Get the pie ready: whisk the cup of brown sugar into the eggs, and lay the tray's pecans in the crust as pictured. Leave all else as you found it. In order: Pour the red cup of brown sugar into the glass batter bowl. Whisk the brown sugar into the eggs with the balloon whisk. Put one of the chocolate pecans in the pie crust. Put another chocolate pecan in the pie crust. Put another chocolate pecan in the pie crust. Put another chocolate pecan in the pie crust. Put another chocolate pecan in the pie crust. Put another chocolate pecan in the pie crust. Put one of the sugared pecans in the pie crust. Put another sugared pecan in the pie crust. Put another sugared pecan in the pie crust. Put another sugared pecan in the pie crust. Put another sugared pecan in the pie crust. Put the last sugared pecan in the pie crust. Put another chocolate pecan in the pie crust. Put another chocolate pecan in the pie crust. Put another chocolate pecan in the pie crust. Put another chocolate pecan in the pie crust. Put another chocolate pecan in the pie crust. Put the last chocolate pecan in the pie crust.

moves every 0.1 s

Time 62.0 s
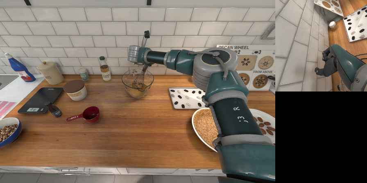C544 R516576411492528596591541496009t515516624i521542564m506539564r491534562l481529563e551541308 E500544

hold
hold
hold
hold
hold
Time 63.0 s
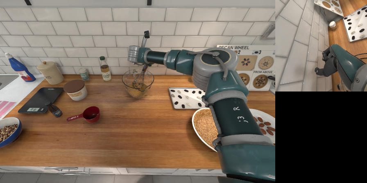C544 R516576411492528596591541496009t515516624i521542564m506539564r491534562l481529563e551541308 E500544

hold
hold
hold
hold
hold
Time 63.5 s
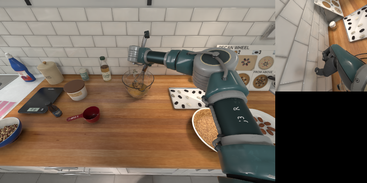C544 R516576411492528596591541496009t515516624i521542564m506539564r491534562l481529563e551541308 E500544

hold
R486499487
R478499474
R490499465
R515499465
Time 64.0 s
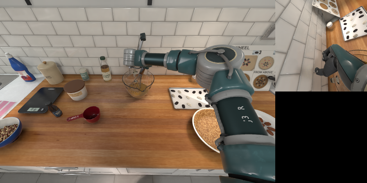C544 R512576401492528596591541496009t515516624i521542563m506539564r491534562l481529563e554539308 E500544

R536499482
R541499504
R527500527
R505500538i499499500m498503499r499503497
R479500533m498504499l501501499
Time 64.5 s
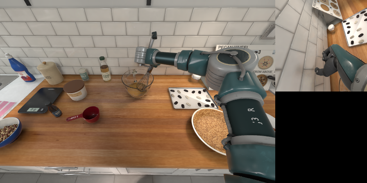C544 R523576410492528596591541496010t515516624i521542564m505540565r490534562l481529563e560540306 E500544

R463499518i498499500m498504500
R460498492m499504499r500502496
R470498470i500500498m500502497r500502495
R494498460i501501498m501500496r501501494
R517499463e532488491
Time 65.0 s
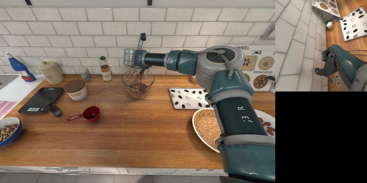C544 R513576401492528596591541496011t515516624i520542564m505542565r491534562l481530563e554539308 E500544

R535499482
R539500504i501501500m501497499r499503498
R526500527m502496499r498503498
R506500538i501501499m502495498
R480500533m501497497r498502497l501501499
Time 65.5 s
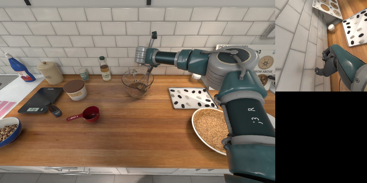C544 R524576410492528596591541496009t515516624i521542564m507537565r490535563l481530563e560539306 E500544

R463499517i500500497m500500496r499502496
R460498491m498503497r499502495
R470498470
R494498460i499500500m499504500r501502497
R517499463m499505501r501502496
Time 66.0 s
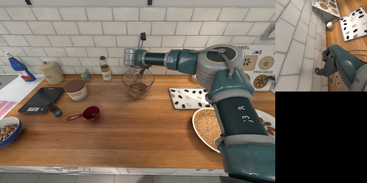C544 R513575401492528596591541496010t515516624i521542564m505539565r490535562l481530562e553539308 E500544

R535500482m500505501r502502496
R539500504m500504500r501502495
R526500527i500499499m501502498r501501494
R506500538m501499496r499501494
R479499533
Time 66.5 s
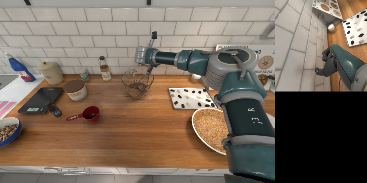C544 R524576410492528596591541496011t515516624i520542564m506543565r491534562l481530562e560539306 E500544

R463498517
R460498491i501501499m499496499r499503498l501501499
R470499470i501502499m499495498
R494499460m498495498r499503498e516487495
R517499463m499497497e531488492
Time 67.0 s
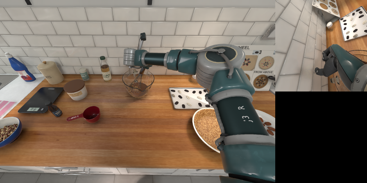C544 R511576403492528596591540496009t515516624i521543564m505538564r490535563l481531561e553538308 E500544

R535499482i500501498m500500497r499502496
R539500504i499500498m501503498r499502495
R526500527
R506500538
R480499533i500498500m501504500r500502496l501501499
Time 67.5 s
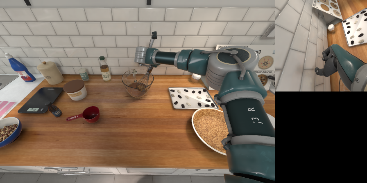C544 R524576408492528596591541496010t515516624i520543564m505538564r490535562l481531561e560539306 E500544

R463499517i500497500m501504500l501501498
R459499491i501497500m501504500r501502496
R470498470m500503499r501502495
R495498460i501501498m499501497
R518498463i500503498m499499496r500501494
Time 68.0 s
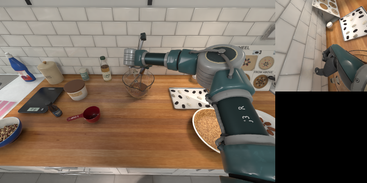C544 R513576401492528596591541496011t515516624i521540564m506543565r491535562l481532560e554539308 E500544

R534500482
R539500505i499501500m500497499r499503497
R526500527i499501500m500496499r498503498
R506500538i498501500m500496499
R479499533m500498498r498502497
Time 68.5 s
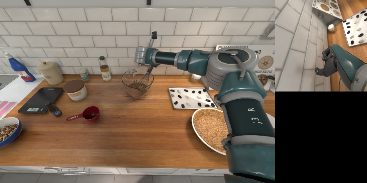C544 R524576410492528596591541495009t515516624i520543564m505538565r490535563l481531560e560539306 E500544

R463499517i499500499m500500497r499502496
R460498491i501499498m500503497r499502495
R470499470e492492500
R495498460
R518499463i501500500m500503500r501502496
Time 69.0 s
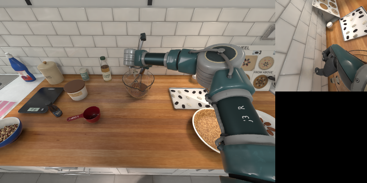C544 R513576401492528596591541496010t515516624i520542564m505539564r490535562l480532560e553538308 E500544

R535500482m500504500r502502496
R539500505i501500500
R526500527r502502495
R506500537i500500499m500501497r500502494
R481499529i499500498m500499496r499501494
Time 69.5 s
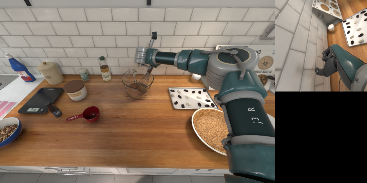C544 R524576410492528596591541496011t515516624i521542564m505542565r492535562l481532560e560539306 E500544

R467498513
R473498501i500500499m500498499r498502497
R488498498m500498500
hold
Ri500501500m500499499
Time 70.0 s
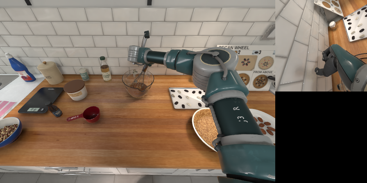C544 R516576411492528596591541496010t515516624i521542564m505539565r490535562l481532560e551541308 E500544

Rm500500498
Ri499501499m500501497r500502496
hold
hold
Ri501499499m500501499
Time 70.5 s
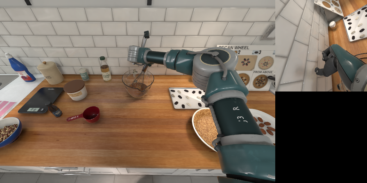C544 R516576411492528596591541496010t515516624i520543564m505540564r491535562l481532560e551541308 E500544

Ri501498499m500502499
Ri502498499r500502495
Ri501498498m500502498
Ri501499498r500501494
Ri499501498m500501497r499501494
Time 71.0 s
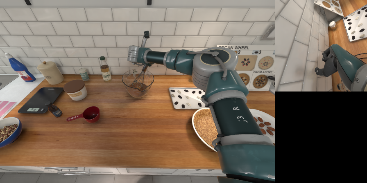C544 R516576411492528596591541496010t515516624i522540563m505541564r491534562l481531560e551541308 E500544

hold
hold
hold
hold
R516499497
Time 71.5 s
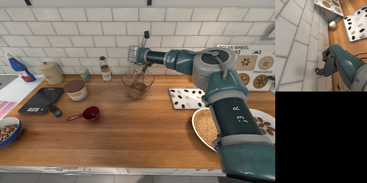C544 R516576411492528596591541496010t515516624i521541563m505541564r490534561l481531560e551541308 E500544

R531499492
R528499476
R508499462
R482499464
R463499479
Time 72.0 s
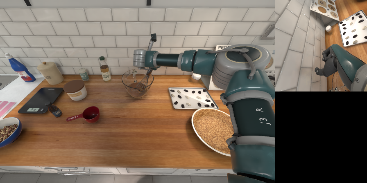C544 R522576400492527596591542496010t515516624i521541563m505541564r490534562l481531560e563537305 E500544

R458501505
R468501526
R493499537i500501501m500499500r500503498
R516499534i500502501
R536498516i499503501r500503498
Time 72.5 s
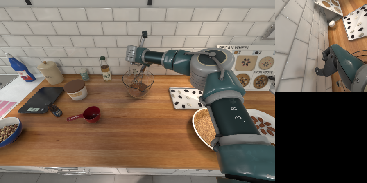C544 R514576411492528596591541496010t515516624i521542564m505540565r491535562l481531560e550541308 E500544

R541499494m500500498
R530498471i499501499m500500497r500502496e540489489
R508498459i500499498r499502495e528487490
R481499464
R463500480
